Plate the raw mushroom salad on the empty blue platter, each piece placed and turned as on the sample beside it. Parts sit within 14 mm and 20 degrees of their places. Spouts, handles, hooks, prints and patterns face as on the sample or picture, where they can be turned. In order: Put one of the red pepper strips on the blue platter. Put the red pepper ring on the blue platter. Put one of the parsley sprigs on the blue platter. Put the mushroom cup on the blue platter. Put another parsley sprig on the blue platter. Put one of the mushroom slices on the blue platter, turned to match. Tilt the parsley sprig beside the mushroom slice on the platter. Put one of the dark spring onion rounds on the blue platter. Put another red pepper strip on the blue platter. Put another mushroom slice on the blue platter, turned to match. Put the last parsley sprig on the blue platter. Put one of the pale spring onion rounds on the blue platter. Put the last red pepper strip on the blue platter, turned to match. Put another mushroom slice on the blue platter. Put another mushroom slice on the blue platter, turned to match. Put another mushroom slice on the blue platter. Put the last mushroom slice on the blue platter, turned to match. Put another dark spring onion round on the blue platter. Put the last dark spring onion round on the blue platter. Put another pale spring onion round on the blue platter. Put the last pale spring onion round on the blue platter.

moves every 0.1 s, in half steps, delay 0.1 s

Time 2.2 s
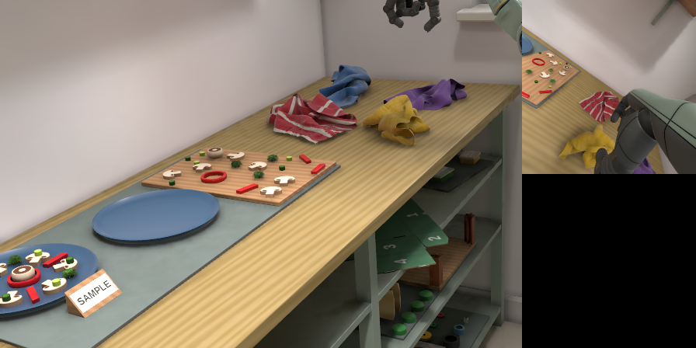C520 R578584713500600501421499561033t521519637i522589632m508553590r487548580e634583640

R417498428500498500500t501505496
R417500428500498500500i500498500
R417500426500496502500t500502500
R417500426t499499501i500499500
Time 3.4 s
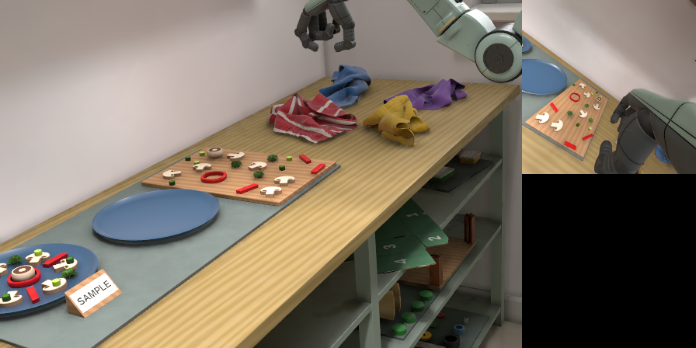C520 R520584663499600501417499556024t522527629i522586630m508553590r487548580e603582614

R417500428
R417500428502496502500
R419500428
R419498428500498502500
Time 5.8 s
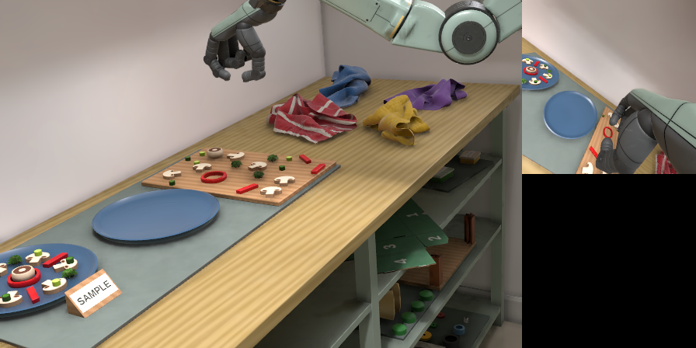C520 R480585621497600501417497555015t522532629i523580630m508552589r487548580e584568593

R604508542500510498500t501503499i501495499m500500498r500500498
R605508540500508498500t500502500i500499500m500500501r499500500
R604508542500508496500t500503499i500498499m500500499r500500499
R604508542498508496500t500500501i500502500m500500501r500500501
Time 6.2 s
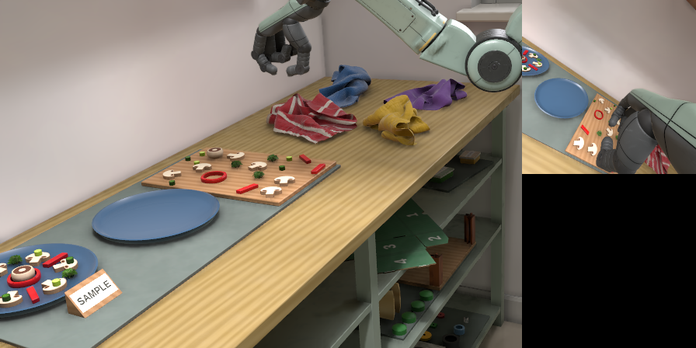C520 R502587630497600502421496561012t522534628i524577630m508552589r487548579e597583596

R604508542498508498500t500499500
R603508540500510498500i500502501
R605508540500510496500
R604508542500508496500
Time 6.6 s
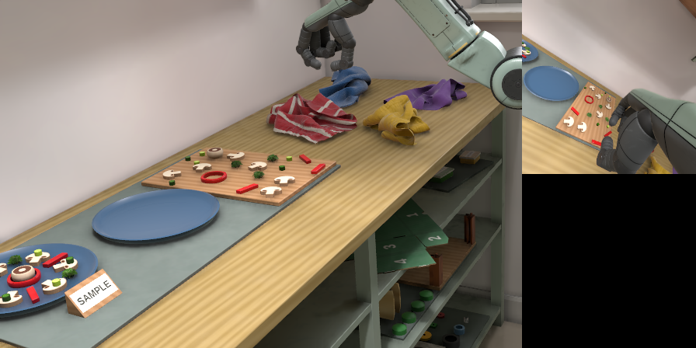C520 R525588639497600502425497566013t522534628i524579630m508552589r487548580e609592599

R602508542500508498500
R604508542498508498500
R604508542498510498500
R600506542500510498500
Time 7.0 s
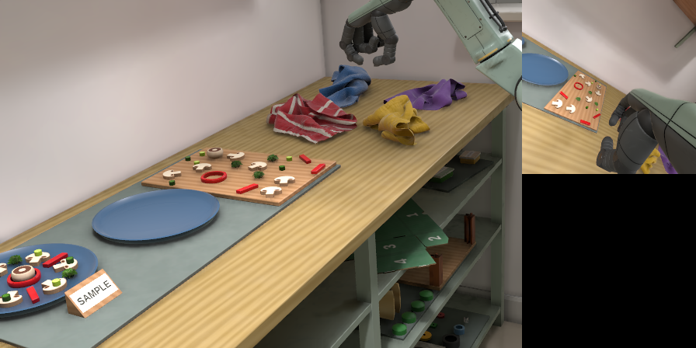C520 R548590648497600501429497571013t522533628i524579631m508552590r487548580e622599601

R597506538500508498500
R583506532500508496500
R566506527500508496500
R544504518500506498500
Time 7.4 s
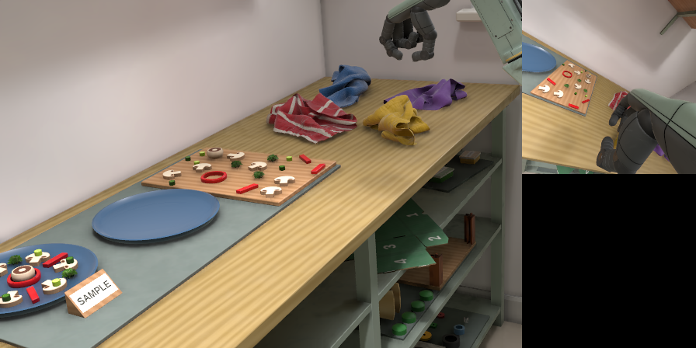C520 R569591655498600502434497575013t522533628i524579631m508552590r487548580e633603602

R527502511
R512502505
R502500502
hold
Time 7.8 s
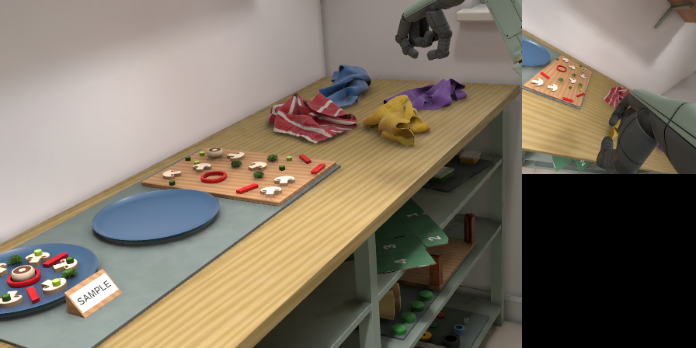C520 R575592658498600502436497577013t522533628i524579631m508552590r487548580e637604603

hold
hold
B500500504
B500500512
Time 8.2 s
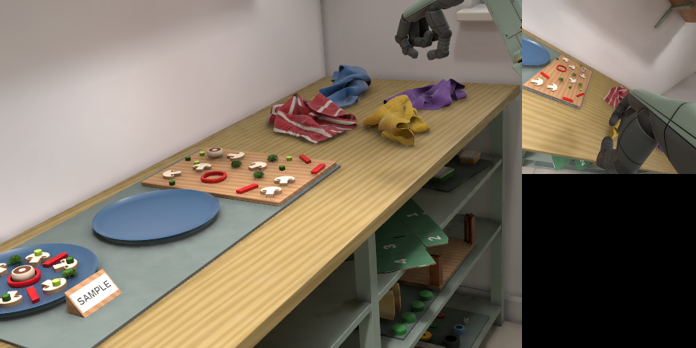C520 R575592658498600502436498577013t522533628i524579631m508552590r487548580e637604603

B501500521
B501500529
R498500498 B501500537
B501500544
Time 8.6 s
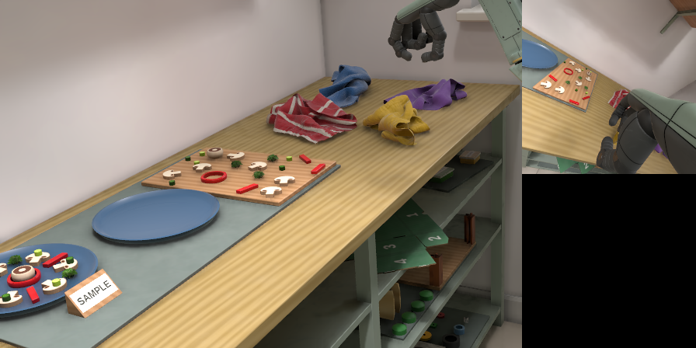C520 R570592652498600502432498573013t522533628i524579631m508552590r487548580e634604600

B502500550
B502500555
R498500500 B502500559
B501500562
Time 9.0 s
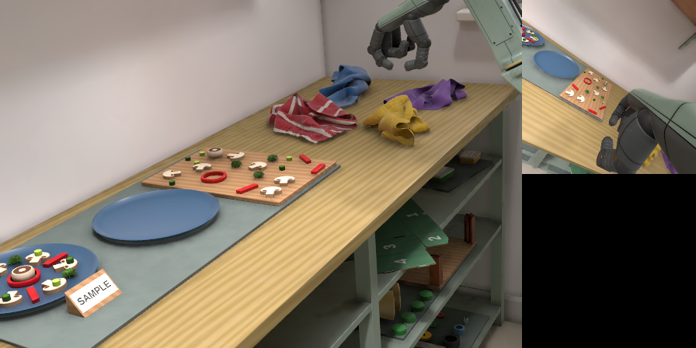C520 R557592635498600502422498562013t522533628i524579631m508552590r487548580e629604593

R500500498 B502500564
B502500565
B502500566
B502500565
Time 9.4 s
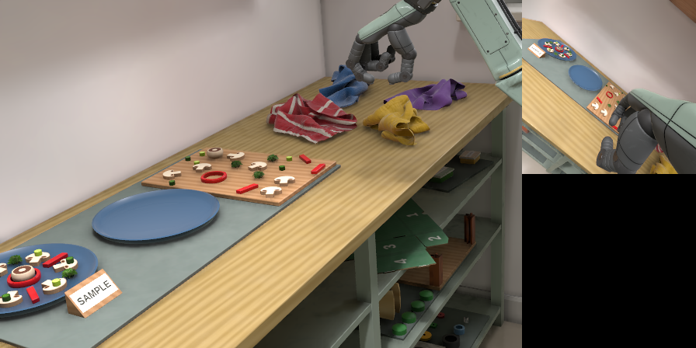C520 R545592610498600501411498546013t522533628i524579631m508552590r487548580e623604583

B502500562
B502500558
B501500554
B501500549
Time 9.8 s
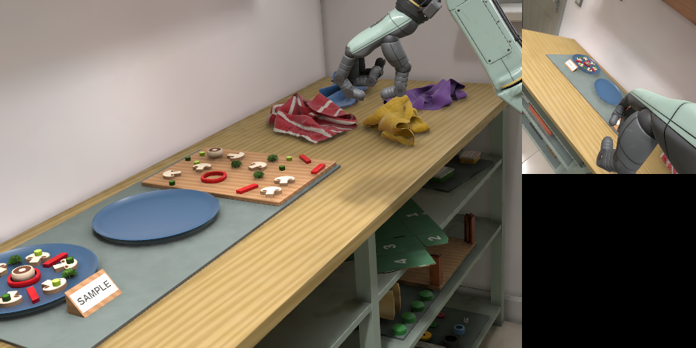C520 R538592583498600501404498528013t522533628i524579631m508552590r487548580e620604572

B501500543
B501500536
R500500502 B501500529
B501500520
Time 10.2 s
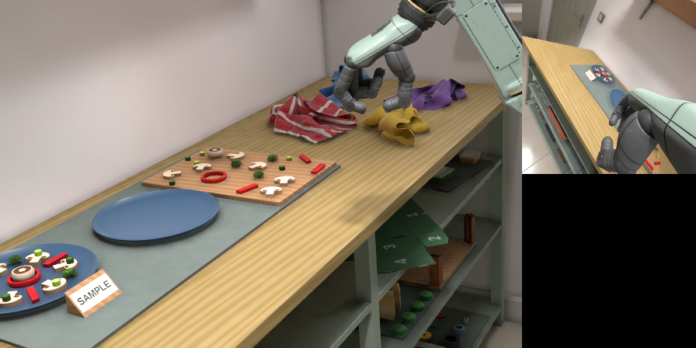C520 R536592564498600501401498515013t522533628i524579631m508552590r487548580e619604564

R500500502 B501500512
R500500504
R500500502 B507500500
B517500499
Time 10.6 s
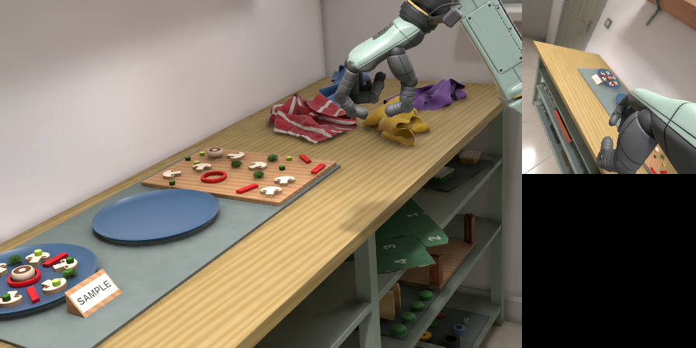C520 R536592558498600500401498511013t522533628i524579631m508552590r487548580e619604561

B529500499
B538500500
B546500500
B551500500
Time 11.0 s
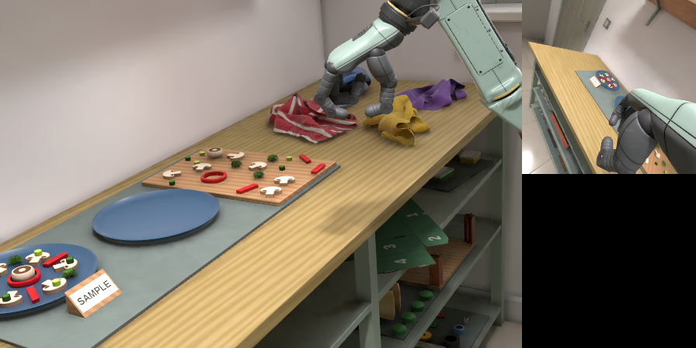C520 R525592558497600500401497511013t522533628i524579631m508552590r487548580e607604561

B555500500
B558500500
B558500500
B555500500
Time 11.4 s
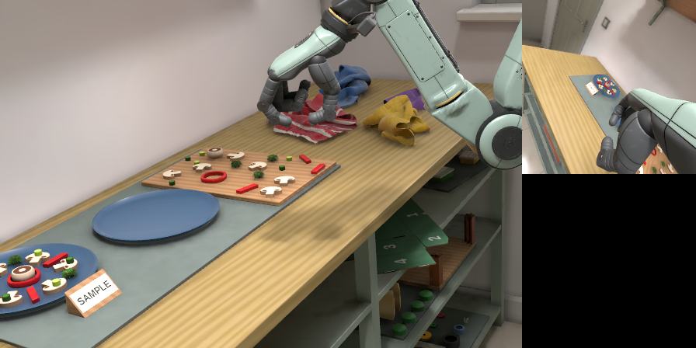C520 R501592556497600500401497511013t522533628i524579631m508552590r487548580e583604559

B551500500
B545500500
B537500500
B528500500
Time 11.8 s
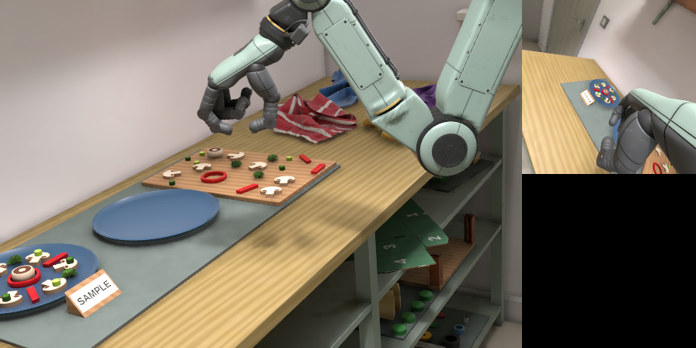C520 R478592555498600500401498511013t522533628i524579631m508552590r487548580e561604558

B518500500
B507500499
R506496501 B501500494
B500500486
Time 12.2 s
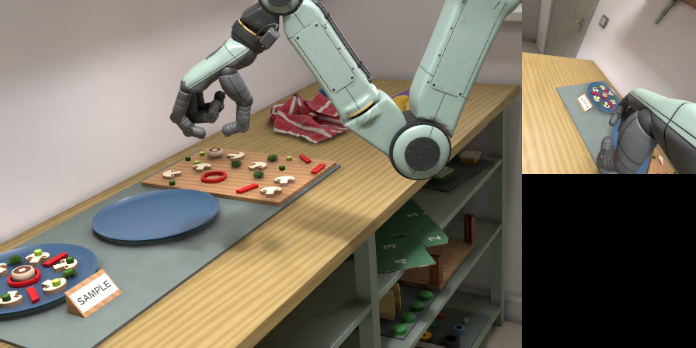C520 R469592554498600500401498511013t522533628i524579631m508552590r487548580e552604557

B501500476
R496502502 B501500467
R496502504 B502500459
B502500452
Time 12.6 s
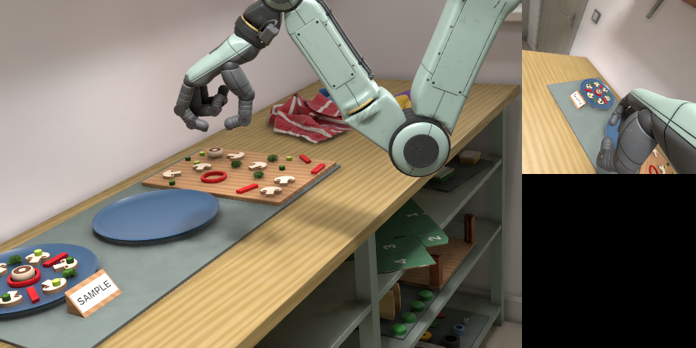C520 R469592564498600501402498517013t522533628i524579631m508552590r487548580e552604561

B502500445
B503500441
B503500438
B503500437
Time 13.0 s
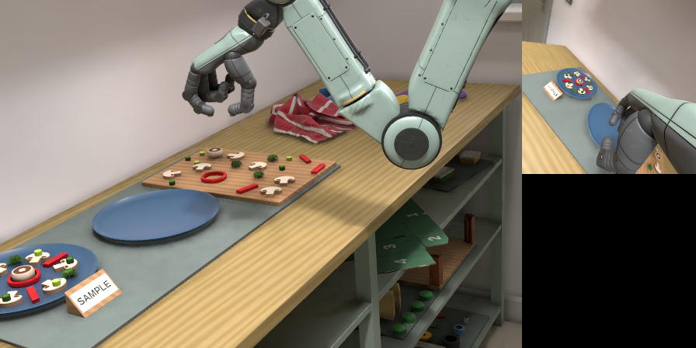C520 R471592587498600501406497533013t522533628i524579631m508552590r487548580e552604571

B503500436
B503500438
R502500500 B502500441
B502500445
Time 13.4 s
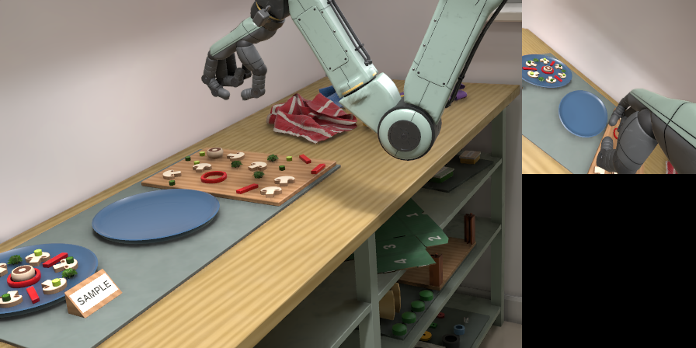C520 R477592614498600501414498551013t522533628i524579631m508552590r487548580e554604582

B502500451
B502500458
B502500466
B501500475
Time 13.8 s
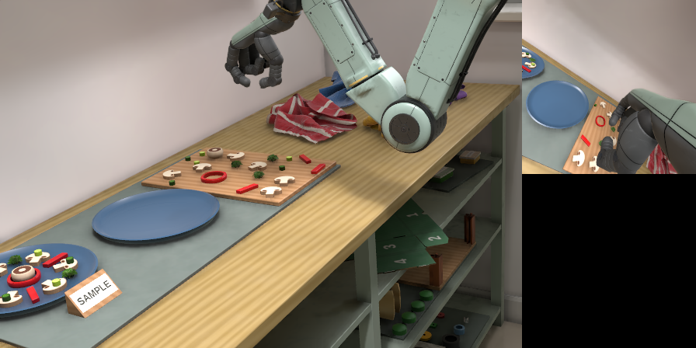C520 R486592634498600501423498563013t522533628i524579631m508552590r487548580e557604591

R498500498 B501500485
B500500494
hold
hold
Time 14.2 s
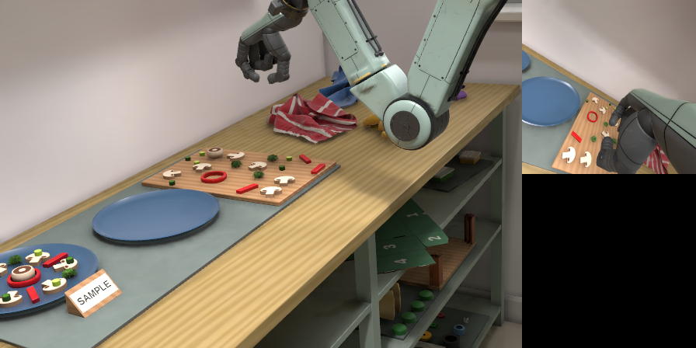C520 R490592640498600501426498567013t522533628i524579631m508552590r487548580e559604594

hold
hold
hold
R500508500e500508500
R500520500e500522500
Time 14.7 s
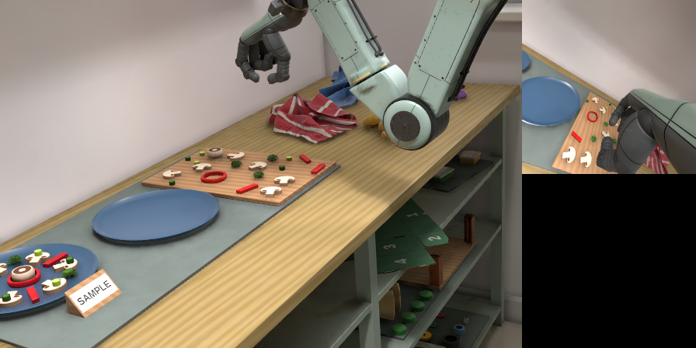C520 R490592640498600502426498567013t522533628i524579631m508552590r487548580e559604593

R500534500e500534500
R500546500e504542496
R500552500e509546495
R500546500e504544496
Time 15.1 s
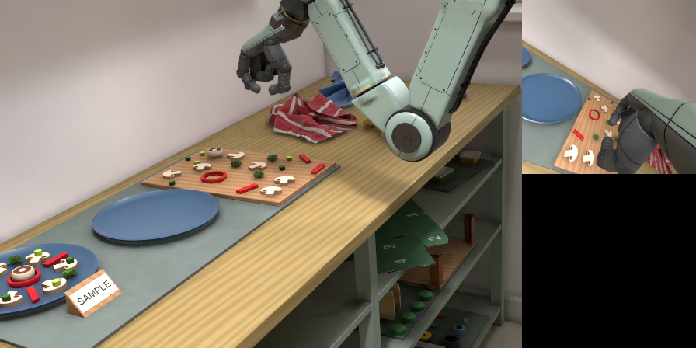C520 R490599640498600502426498567013t522533628i524579631m508552590r487548580e559611593

R500540500e500540500
R500538500e498540500
R500540500e500540500
R500540500e500540500
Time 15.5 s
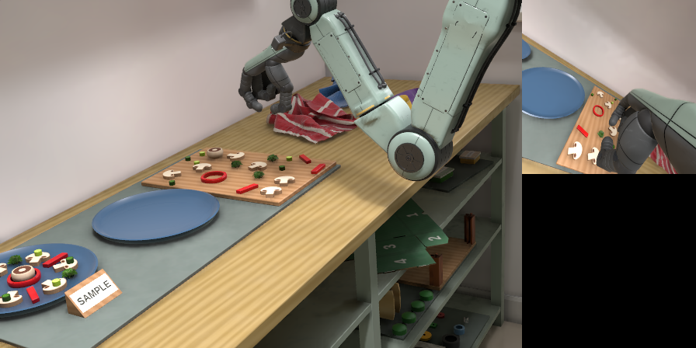C520 R490609640498600502426498567013t522533628i524579631m508552590r487548580e560620593

R500540500e500540500
R500538500e500540500
R500536500e498538502
R500530500e493536505
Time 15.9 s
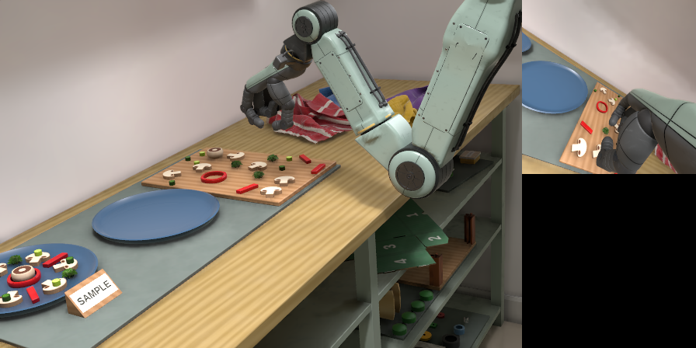C520 R490618640498600502426498567013t522533628i524579631m508552590r487548580e560629593

R500516500e491524505
hold
hold
hold
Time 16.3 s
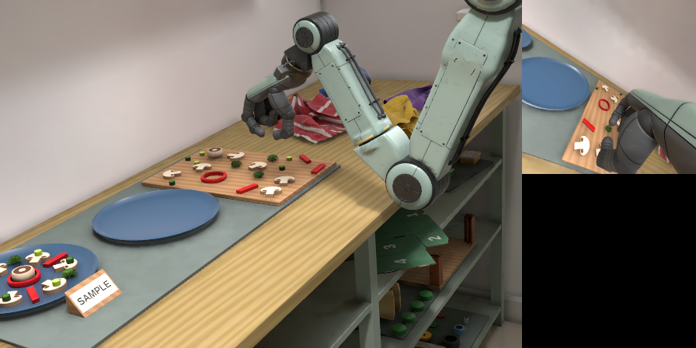C520 R490622640498600502426498567013t522533628i524579631m508552590r487548580e558634594

hold
R500502500
R496508502500502500500
R490516503500504500500
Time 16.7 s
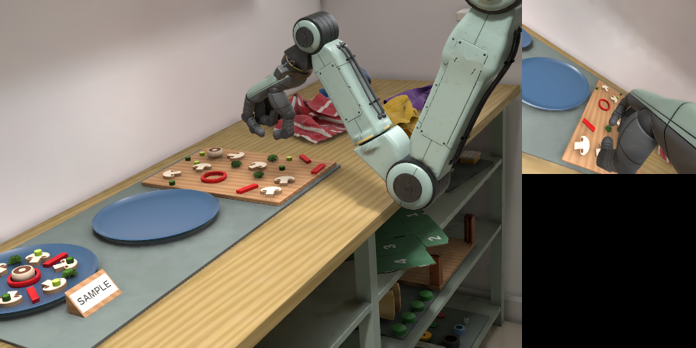C520 R490622640498600502426498567013t522533628i524579631m508552590r487548580e559634593

R478530504500506500500
R469540507500510500500
R465546509500510500500
R465550509500510500500
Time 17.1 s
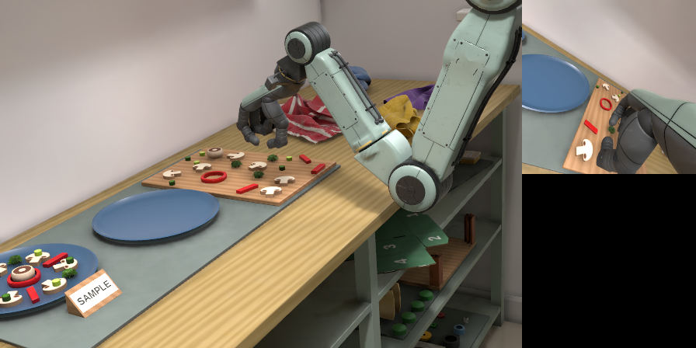C520 R485628641499600501429498571013t522533628i524579631m508552590r487548580e559635591

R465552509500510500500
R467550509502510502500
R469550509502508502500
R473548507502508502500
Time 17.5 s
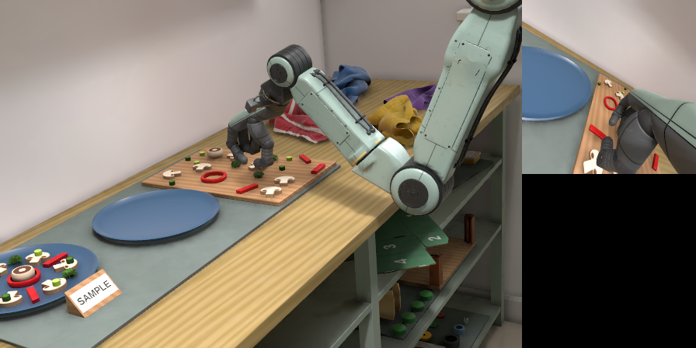C520 R478639643499600501435498576013t522533628i524579631m508552590r487548580e560636589

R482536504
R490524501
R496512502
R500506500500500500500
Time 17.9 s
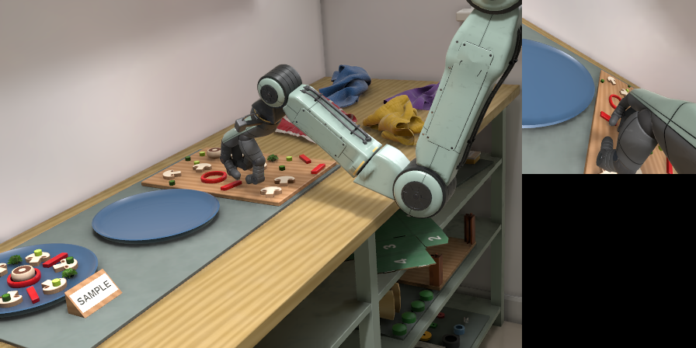C520 R473647644498600502438497578013t522533628i524579631m508552590r487548580e561636588

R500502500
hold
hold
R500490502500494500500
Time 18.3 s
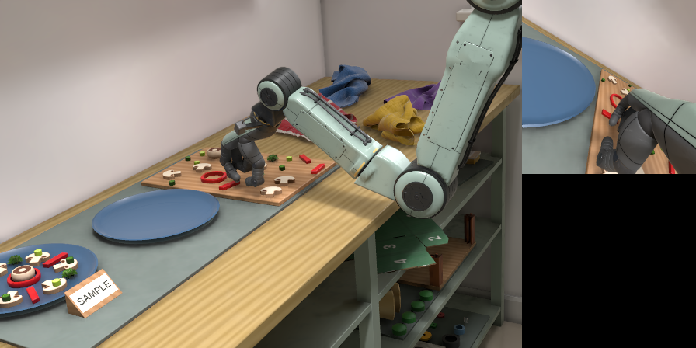C520 R473648644499600502438498578013t522533628i524579631m508552590r487548580e561636588

R495482506500488500500
R484482519500480500500
R473490533500476500500
R466500541500474500500
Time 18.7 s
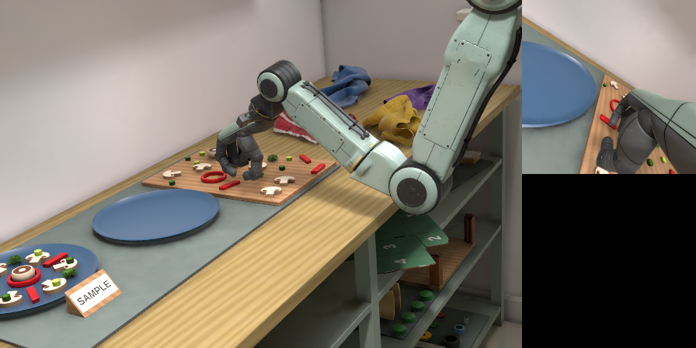C520 R471645647498600502429498570013t522533628i524579631m508552590r487548580e559635590

R466508539500474500500
R477512526500484502500
R489514513
R495510506
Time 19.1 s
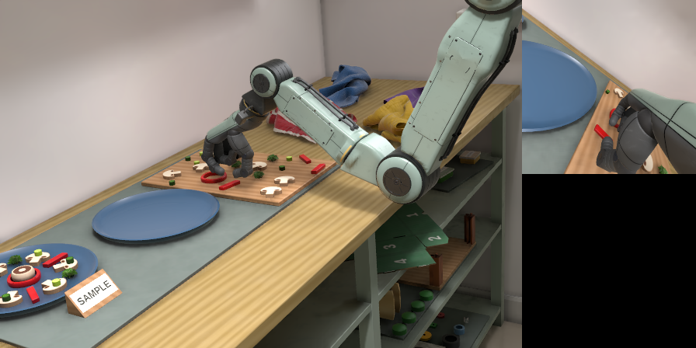C520 R465647654498600501419498559013t522533628i524579631m508552590r487548580e554632596

hold
hold
R500500500
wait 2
R500514500
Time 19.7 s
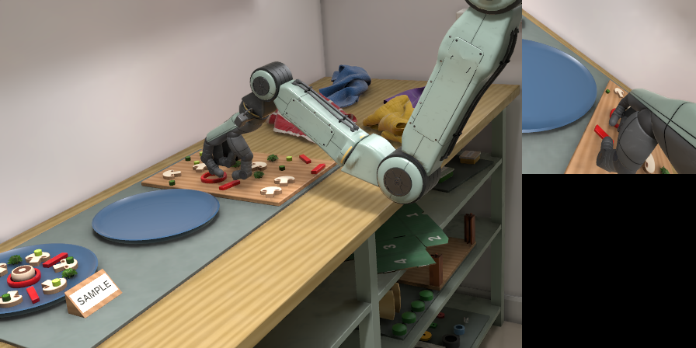C520 R464648655498600501420497559013t522533628i524579631m508552590r487548580e555632596

R500526500
R502526498
R500520498
R500512500
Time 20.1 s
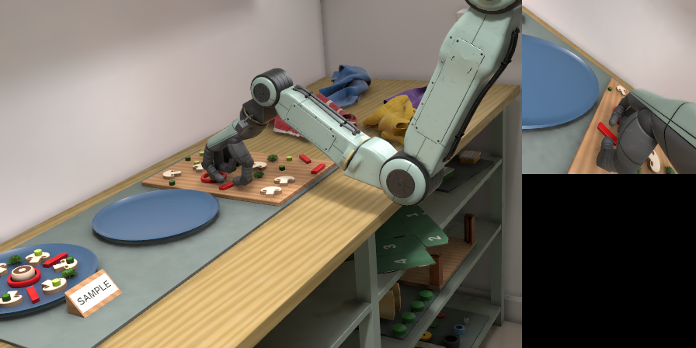C520 R464652654498600501420497559013t522533628i524579631m508552590r487548580e556633595

hold
R500502500
Ri499500500
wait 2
Rt500503500i500497500
Rt500504500i501496500
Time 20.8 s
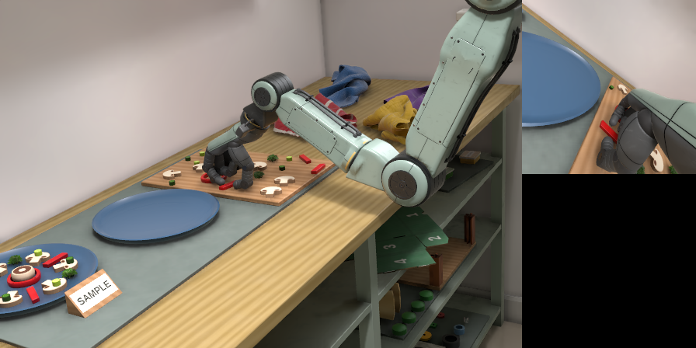C520 R464653654498600502420497559013t522533628i523579630m508552590r487548580e557633595

Ri501496500
Rt500503501i500496501
Ri500496501
Rt500502500i500496500
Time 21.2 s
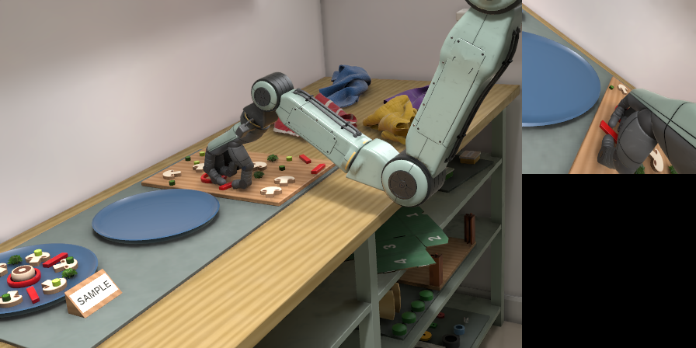C520 R464653654498600502420497559006t522538629i524574630m508552590r487548580e557633595

Rt500503500i501495500
hold
Rt500499500i500500501
Rt500501499i500499499m500500499r500500499
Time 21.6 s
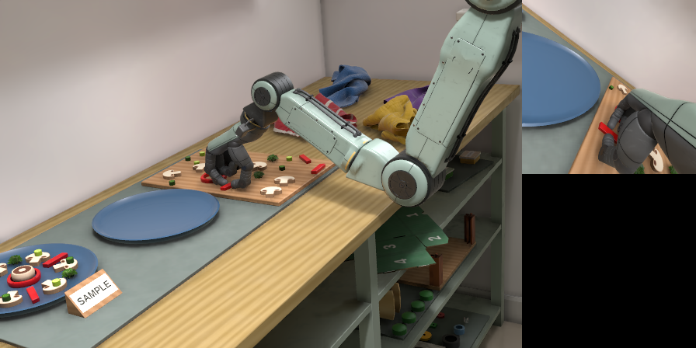C520 R464653654498600501420497559002t522539629i525570631m508552590r487548580e557633595

Ri500498499m500500496r500500496
Rt500503499i500497499
Rm500500496r500500496
Rm500500496r500500497
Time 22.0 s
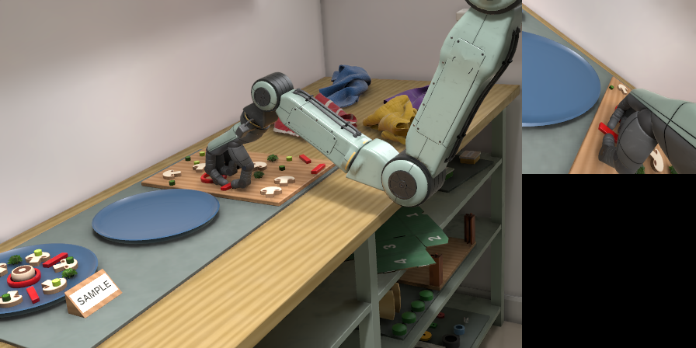C520 R464653654498600501420497559002t522540628i524569630m508552586r487548576e557633595

R500496500t501503499m500500496r500501497
R500488500m500500497
R494474497
R483462492i500497499m500500499r500501498
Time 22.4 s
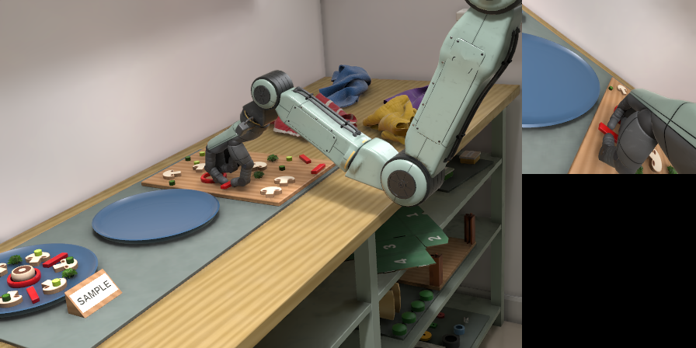C520 R464651654498600501420497559001t522540628i524569630m508553581r487549573e556633595

R466460481
R447470469500498498500
R433482461
R428492459500498500500
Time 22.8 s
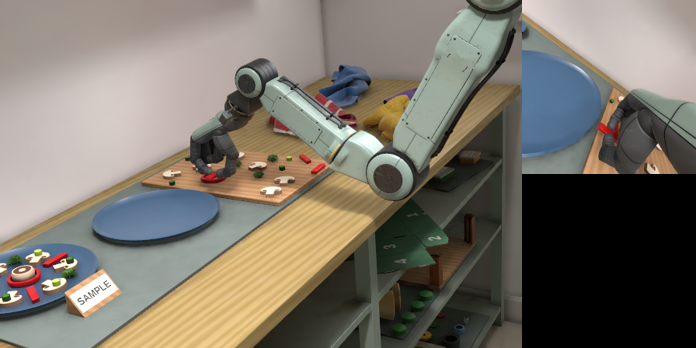C520 R455644649498600502419498559001t522540628i524568630m508553581r487550571e550630596

R430504459
R433518461500498502500
R445528468500496502500
R466538481
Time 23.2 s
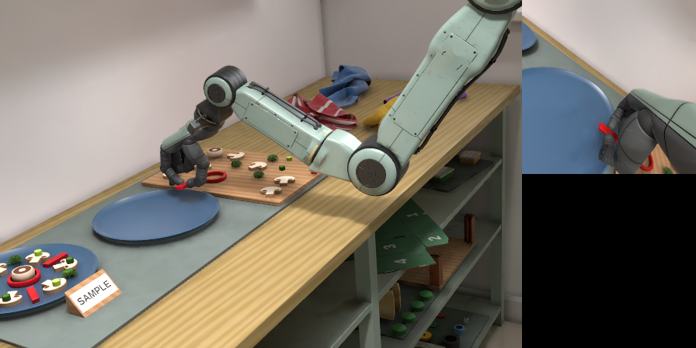C520 R440646641499600501418498558001t522540628i524568630m508553581r487550571e540625595

R483536490
R496528496
R500516500
hold
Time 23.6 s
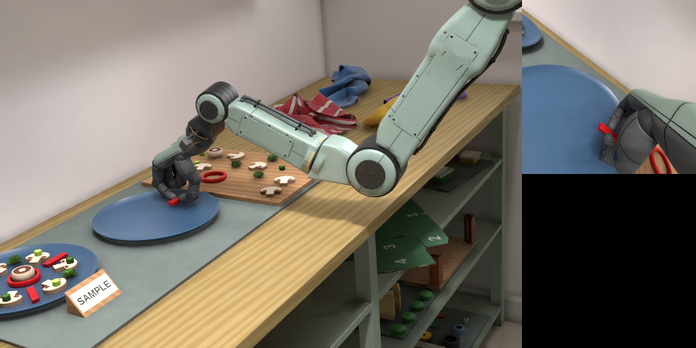C520 R437653639498600501418498557001t522540628i524568630m508553581r487550571e539625593

R500502500
hold
hold
Rt500502500i500499500
Rt500500501i500499500
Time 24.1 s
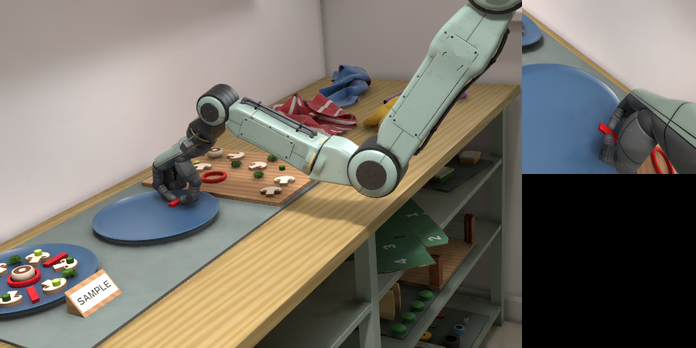C520 R437654639498600501418497557001t522540628i524568630m508553581r487550571e540626593

R500502500t500499500i500501500
hold
R502498500t500499499i500501499
R500496500t500498500i500502500
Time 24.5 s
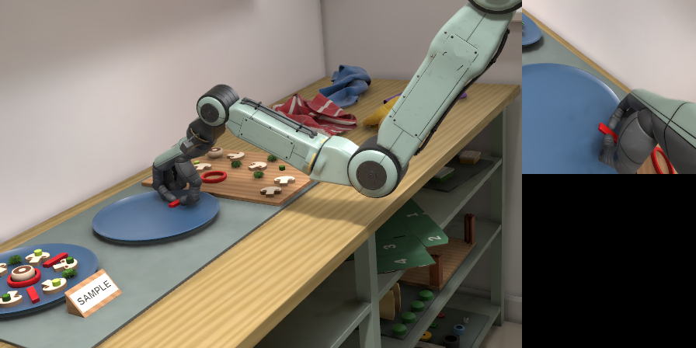C520 R437654639498600501418497557003t522539629i524569631m508553581r487550571e540626593

R500488500t500495500i499506500
R502478502t500494500i499509500m500500504r500499504
R513466513500502500500t500496500m500500506r500499506
R525460529500504500500t500499500m500500507r500499506
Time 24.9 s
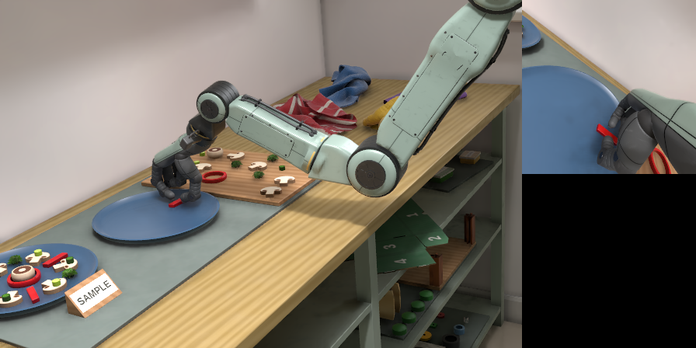C520 R437651639498600501418497557011t522534629i524576631m508552582r487550572e539625593

R541468550500506500500t500501500r500499504
R558482568500508498500m500500503r500500503
R565494577500508498500r500500502
R563500575500508500500
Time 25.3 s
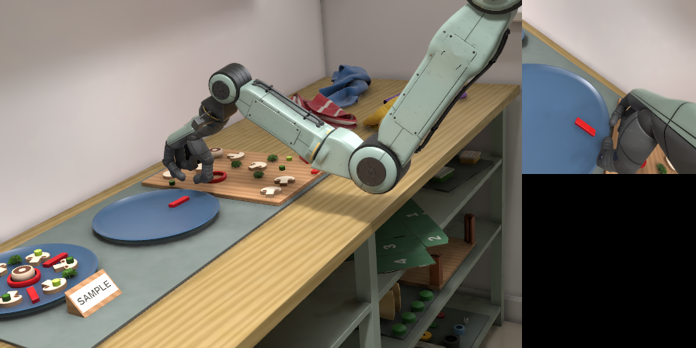C520 R446644649498600502421497561013t522534629i523579630m508552589r487548579e542626597

R554508564500508500500
R543516550500506498500
R527518533
R515518515500502500500
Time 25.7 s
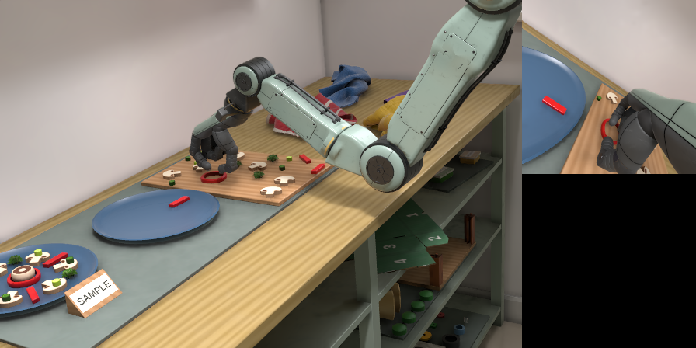C520 R458646663498600501424498565013t522534628i523579630m508552589r487548580e548627602

R506512505
hold
hold
R500510500t500501500i500498500
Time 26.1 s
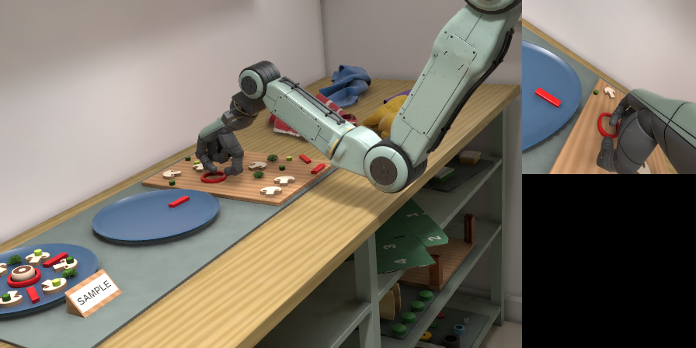C520 R460648665498600501424498565013t522534628i523579630m508552589r487548580e549628602

R500520500i500499500
R500522500t500503499i500497499m500500497r500500498
R500514500t500502500i500498500m499500500r500500501
R500508500t500501500i500498500m499500500r500500499
